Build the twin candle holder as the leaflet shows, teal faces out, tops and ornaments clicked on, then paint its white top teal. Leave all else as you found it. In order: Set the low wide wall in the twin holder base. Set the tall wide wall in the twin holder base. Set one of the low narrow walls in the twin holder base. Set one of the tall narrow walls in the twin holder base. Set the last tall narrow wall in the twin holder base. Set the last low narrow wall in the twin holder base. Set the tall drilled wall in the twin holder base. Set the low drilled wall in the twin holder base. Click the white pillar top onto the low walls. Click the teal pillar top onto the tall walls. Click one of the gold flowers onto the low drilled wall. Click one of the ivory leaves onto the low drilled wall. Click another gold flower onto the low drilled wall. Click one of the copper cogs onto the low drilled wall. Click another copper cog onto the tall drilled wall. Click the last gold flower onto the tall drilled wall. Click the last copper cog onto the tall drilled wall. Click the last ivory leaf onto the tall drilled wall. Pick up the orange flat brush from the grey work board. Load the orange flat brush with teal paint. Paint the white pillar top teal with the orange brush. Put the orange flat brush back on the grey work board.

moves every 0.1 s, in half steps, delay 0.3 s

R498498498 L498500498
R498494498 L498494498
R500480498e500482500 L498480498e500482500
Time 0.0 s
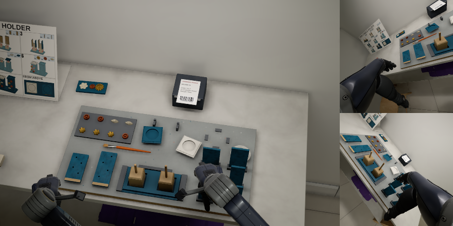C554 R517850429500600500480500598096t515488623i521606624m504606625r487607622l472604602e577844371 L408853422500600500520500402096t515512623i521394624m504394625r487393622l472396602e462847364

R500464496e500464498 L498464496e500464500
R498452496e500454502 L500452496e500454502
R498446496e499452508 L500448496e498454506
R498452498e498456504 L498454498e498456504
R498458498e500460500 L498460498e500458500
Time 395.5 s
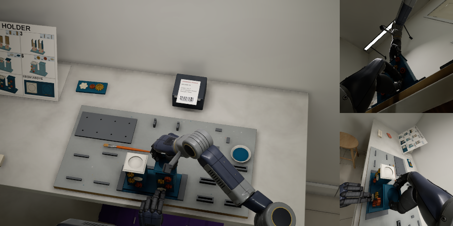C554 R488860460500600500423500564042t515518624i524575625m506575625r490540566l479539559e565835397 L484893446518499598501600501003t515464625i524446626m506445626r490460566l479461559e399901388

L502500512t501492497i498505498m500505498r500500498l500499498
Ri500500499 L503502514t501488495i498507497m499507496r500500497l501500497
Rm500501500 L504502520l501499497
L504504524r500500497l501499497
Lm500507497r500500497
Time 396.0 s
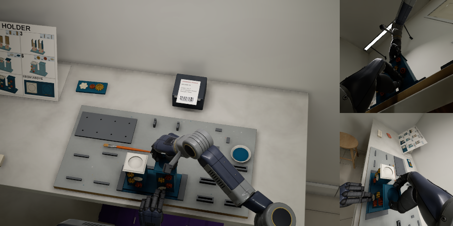C554 R488860460500600501424499564042t515519624i524575626m506575626r490540566l479539559e565835397 L484893448518498598502600501000t515459624i524450625m506448625r490460565l479461559e399901389

Lt502490497i499504498m500506498l500500498
Lt502494498i499503499m501504498r500500497l500500498
Lt501495498r499499498l500499499
Rt504497500
L501504514
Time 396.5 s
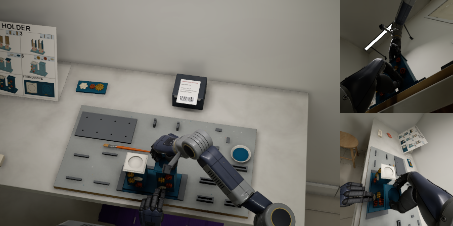C554 R488860459500600501424500564041t513519624i524575625m506576625r490540566l479539559e565835397 L484892448518498598502600502000t514459624i523451625m506448625r491460561l479460554e400901390

Rt504497501 L499504506
Rt504497501 L501504504i500502499m499504498r500499501l500501501
Ri500501501m500500501 L500504502
Rt504497501 L500504500r500500501
L500504500
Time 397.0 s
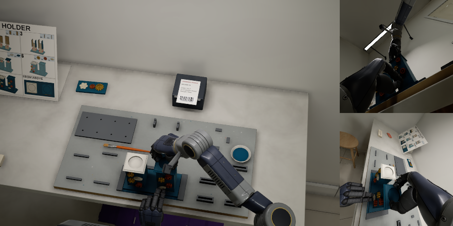C554 R488861459500600501423500564041t514519624i524575625m506576625r490540566l479539559e565835397 L484892448518498598502600502000t514460623i523451625m507447626r490459559l479459553e400901389

L500504498
L499504496t501496499
Ri500502500 L499502494
L498502488l501500501
Rm500501500 L496502478
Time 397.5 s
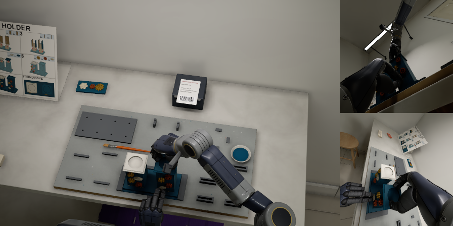C554 R488860459500600500423500564041t514519624i524574626m507575625r490540566l479539559e565835397 L484893448518498598502600501000t514458623i524450625m506447626r490459560l478460554e399901389

L495500471t501495499m500503499l501500500
L496498478t501498499i499502499m500502499r500499498l500499498
Lt501499500m500501500r500499499l500499499
Rm499501501
Lr500500501l500500501
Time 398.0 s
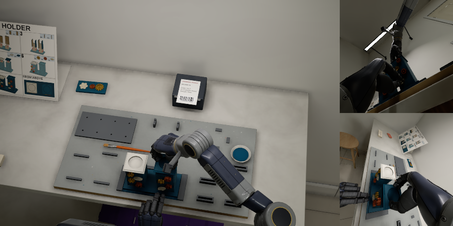C554 R488860459500600500423500564042t515519624i524575625m507575625r490540566l479539559e565835397 L483893443518499598501600501000t514458623i524450625m506449625r490459560l479460555e398902386

Lm500502499
hold
Rt504496501
hold
L498500502
L500500510
Ri499501500 L504500520
L504500522
L504500520
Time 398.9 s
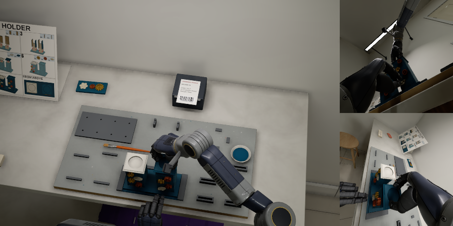C554 R488860459500600500423500564042t515519624i524575625m506575625r490540566l479539559e565835397 L483893443518499598501600501000t515459624i523450625m506449625r490458560l478459554e398902385

L503500516
Ri501500500m500502500 L503500514
Ri501499500 L502500512
L503502518i500501500
L502502522
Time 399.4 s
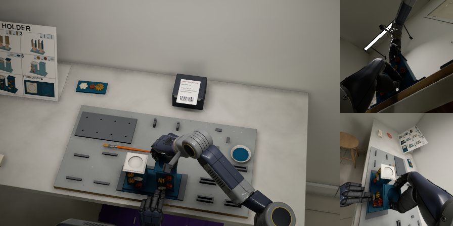C554 R488860459500600500423500564042t515519624i523576625m506575625r490540566l479539559e565835397 L484893448518499598501600501000t515459624i523450625m506449625r490458560l478459554e399901389

Rt504495500 L503504526t501495499i500501500m500501500r500501501l501501501
L503504528t502489497i499503499m500503499r500501500l501500500
Lt502486495i499504498m500504498r500499498l501500498
Rt505495501 Lr500499497
Rm501500501 Lm499504498
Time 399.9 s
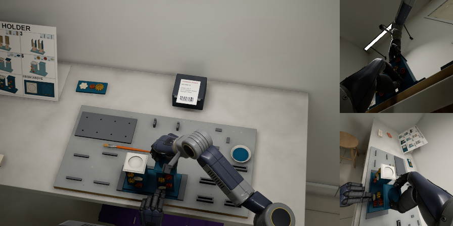C554 R488860459501600501423500564042t514519624i524576625m506576625r490540566l479539559e565835397 L484892448518498598502600502000t514460624i523453624m506451624r490458560l478460555e400901390

Rt505496501 L501506526r500499498l500499498
Ri501499500 L502506520
Rt505496501i500499500m501499500 L499504514t503486495r499499498
Rm500499500 L499504508
L499504504
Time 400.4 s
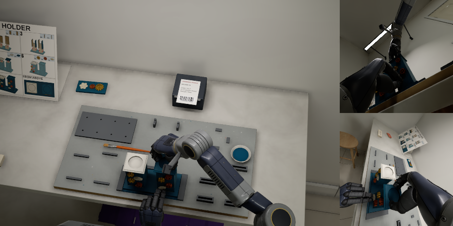C554 R488860459500600501424499564043t514519624i524576625m506576625r490540566l479539559e565835397 L484892448519498598502600502000t514460624i522453624m506451624r490458558l479459552e400901390

L499504504
L498502502t502490496i499504498m500504498
L498502500t502489496i499505498
Rt504497501 Lt502488496m500505498
L500500498
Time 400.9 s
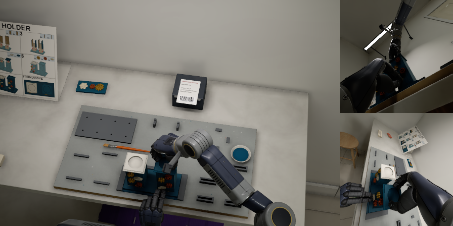C554 R488860459500600500423500564042t515518624i524575625m507576625r490540566l479539559e565835397 L484893448518498598502600501000t514458624i523451625m505451624r489457556l478458551e400901389

L499500496i498506498
Rt504498501 L498500490
Rm499500501 L497500484m500506497
L496500478t502488495
Ri499500500 L495500474t501496498i499502499m500502499r500499498l500499499
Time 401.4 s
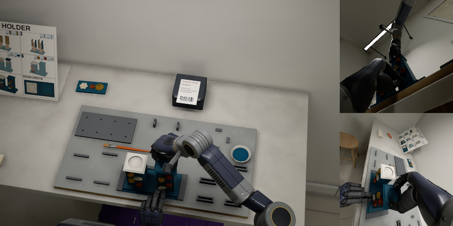C554 R488860460500600500423500564042t515518624i524575625m507575625r490540566l479539559e565835397 L484893447518499598501600501000t515457624i524451625m506450625r489457556l478458551e399901389

Rt503498500 L497498482t501499499i500501500m500501500r500500501l500500501
Ri500501500 Lr500501502l501501502
L498500500i500501499r500501504l501501503
Lr500501503l501501502
Ll500501502
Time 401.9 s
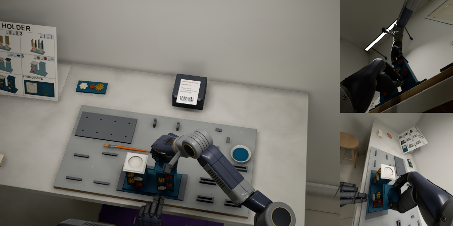C554 R488860459500600500423500564042t515518625i523575625m506575625r490540566l479539559e565835397 L483893442518499598501600501000t515459624i524450626m506450625r490457556l478458551e398902385

hold
R504516497 L498500500498500500500t501497499i500498500r500500501
R507502507498492500500 L486496499490500502500t500505500i503488503m500492501r500500502l501500501
R512484520500482500500 L473488499482500503500t500520501i504476503m500482501l500500503
R514464530500476500500t500500501 L461480499474500503500t500530501i502467502m501471501r500500502l500500503e446486516
R514452532500474500500t498501500m500500499 L451480497469500506500t500526500i500474499m500476500r500500502l500500503e437472546
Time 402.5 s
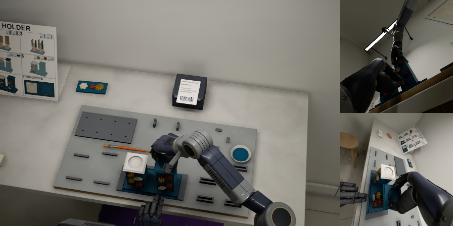C554 R488860459500600500423500564043t515518624i524576625m506575625r490540566l479539559e565835397 L483893443518499598501600500000t515460624i523453625m506451625r490458560l478460554e398902385

R512460530500476500500t497502500 L444484496465500509500t500514499i498484497m500482499r500500502
R509472525500482500500 L444482496463500509500i498493498r500500502
R505484513500490500500 L444480496463500507500l501500501
L445480498463500507500r500501501
L447480500463498509500r500501501l501501501
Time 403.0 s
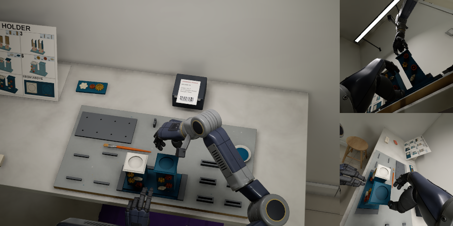C554 R492852467500600500411500546043t516518625i524576625m506575625r490540566l479539559e560832402 L472890442518525595497597475055t514490624i525419626m507420626r490458563l478460558e383898390

L447482500463498509500
L448482504463500507500r500501501
L450482507463500507500
L454482513463498507500
L456484516463500507500
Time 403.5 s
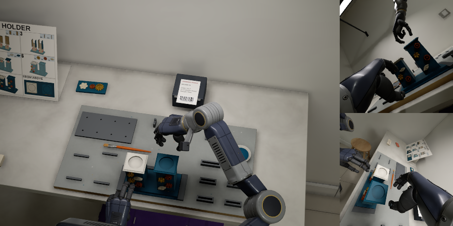C554 R493850469500600500409500542042t515518625i524576625m506575625r490540566l479539559e558831404 L456886442514559580490581442060t514491624i524416625m506416625r490459565l479461560e369890393

L456484524463504509500
L455484533465508510500
L453484545470514512500e496496501
L452482560472520511500e486482515
L457482575472524511500e470450546
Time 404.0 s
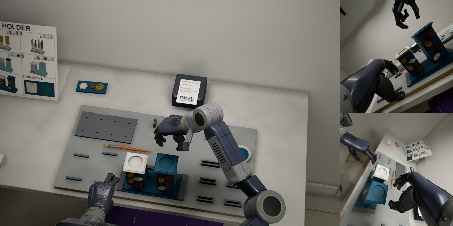C554 R493850469500600500409500542042t515518625i524576625m506575625r490540566l479539559e558831404 L443883446510584554484555418060t514491624i524416625m506416625r490460566l479461560e363887389

L463482584474524511500e464426568
L468482589473524509500
L470482591473524509500
L471480587475522509500
L474484580477522508500
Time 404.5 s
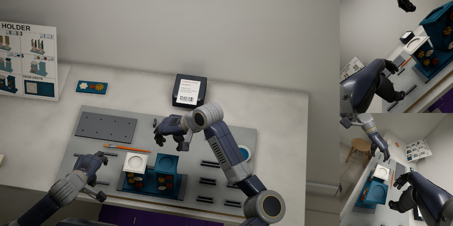C554 R492850469500600500409500542042t515518625i524576625m506575625r490540566l479539559e558831404 L431879463506596527464527411060t514491624i524416625m506416625r490460566l479461560e357877398

L479488563483518507500
L486492543489510506500
L491496520494504503500
hold
hold
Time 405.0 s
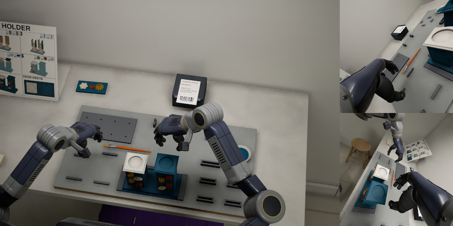C554 R492850469500600500409500542042t515518625i524576625m506575625r490540566l479539559e558831404 L423875485501600503444503417060t514491624i524416625m506416625r490460566l479461560e356859414

hold
L502498498500500500500
R502500500
hold
L500500498
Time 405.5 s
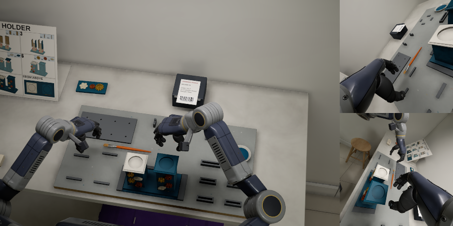C554 R492850469500600500409500542042t515518625i524576625m506575625r490540566l479539559e558831404 L422874487500600500443500418060t514491624i524416625m506416625r490460566l479461560e357857416

hold
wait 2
B502502500
B509510500
B519521500
B528531499
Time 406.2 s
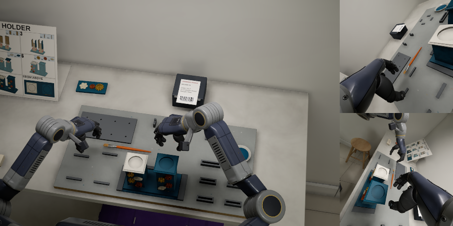C554 R493851470500600500409500542042t515518625i524576625m506575625r490540566l479539559e558831404 L422874487500600500443500418060t514491624i524416625m506416625r490460566l479461560e357857416

R491504508500500498500 B535538499
B537541499
B536540499
B531535499
B524526500
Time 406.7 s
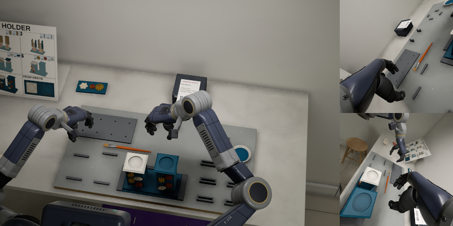C554 R483851483500600500410500543042t515518625i524576625m506575625r490540566l479539559e547831417 L412874501500600500442500418060t514491624i524416625m506416625r490460566l479461560e347857430

B514515500
R507496493
hold
hold
hold
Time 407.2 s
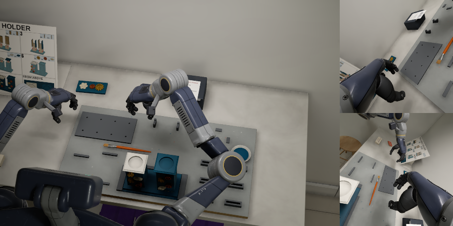C554 R468851501501600500410501543042t515518625i524576625m506575625r490540566l479539559e534831434 L398875519500600500442500418060t514491624i524416625m506416625r490460566l479461560e333857448

hold
hold
hold
hold
hold
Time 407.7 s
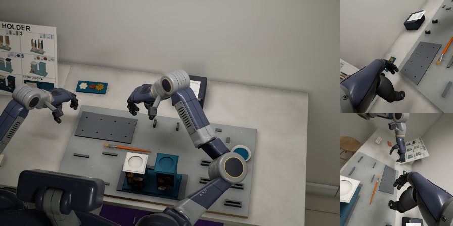C554 R469851501500600500410500543042t515518625i524576625m506575625r490540566l479539559e534831434 L398874519500600500442500418060t514491624i524416625m506416625r490460566l479461560e334857448

hold
hold
Rt500495501i499507502m500493497
Rt500484501i496518502m499476482
Rt500475499i495525499m499472466
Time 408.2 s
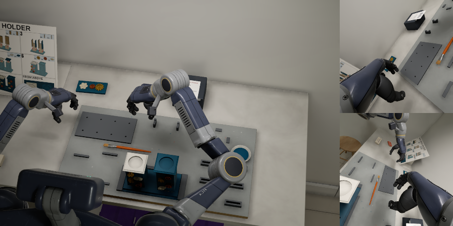C554 R469851501500600500410500543042t515518625i524576625m506575625r490540566l479539559e534831435 L398874519500600500442500418060t514491624i524416625m506416625r490460566l479461560e334857448

Rt500475497i494521496m501479459
Ri495512496
Rm501497484
hold
Rm500499496
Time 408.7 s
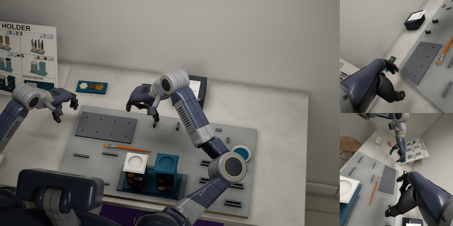C554 R469851501500600500410500543067t515492624i518602625m505545585r490540566l479539559e534831435 L398874519500600500442500418060t514491624i524416625m506416625r490460566l479461560e334857448

hold
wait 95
R500500498500498500500t500502501i500499501 L499496496500502500500
R497504496502492500500t500514502i500484501 L495486485500508500500
R495508495502484502500t500517500i499481497 L491474473500516500500
R492516491505474503500i500486496 L486458460500526500500
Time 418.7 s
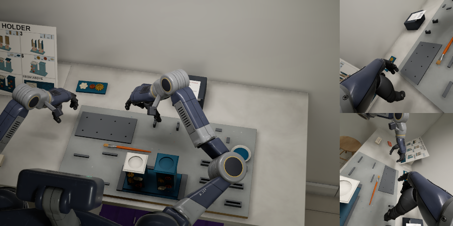C554 R469851501500600500410500543072t515488623i515605623m506543575r490540566l479539559e534831435 L398874519500600500442500418060t514491624i524416625m506416625r490460566l479461560e334857448

R490526492507466503500t500508493i500489484 L487446452500532500500
R491532494507464503500t501510487i501489486 L488442449500536500500
R493534493506464501500t501510485i501490489 L489442451500536500500
R493536493506464501500t501511488i502490496 L487446452500534500500e488470500
R493536493505464503500t501511494i501489499 L485452454498530500500
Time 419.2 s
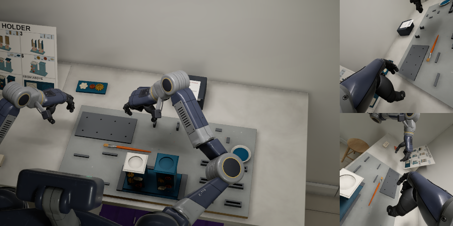C554 R467854500498600503403498525043t515506622i515584619m506543575r490540566l479539559e532835436 L396866511500600501428500430060t514491624i524416625m506416625r490460566l479461560e330855446

R491534494505464503500t501509498i501495500e482512512 L485466464498524500500
R491536496507464503500t501509499i501495500 L487480474500516500500
R493536495507464503500t500503499i501495498m500500499r500500499 L491490485500508500500
R493536493506464501500t500497500i500498500r499500500
R493534493506464501500t500501500
